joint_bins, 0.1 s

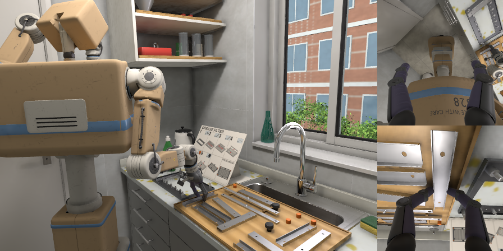R joints -27 -8 28 118 9 -75 -70, 182 -451 32, 16 -24 -96, 83 56 0, 25, tips 0 -21 145, 0 21 146. L joints 148 -7 -103 88 -70 58 -81, 284 14 504, 0 0 -100, 0 -100 0, 126, tips 0 75 146, 0 -74 147. Torso joints 659. Base. Camera -894 -419 552, 99 1 -17, 0 -100 -4

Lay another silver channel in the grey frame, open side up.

127 129 127 132 129 124 129 18 128 129 128 128 127 127 128 128 128 128 128 128 128 255 128 128 128 128 128 128 128 128 128 128
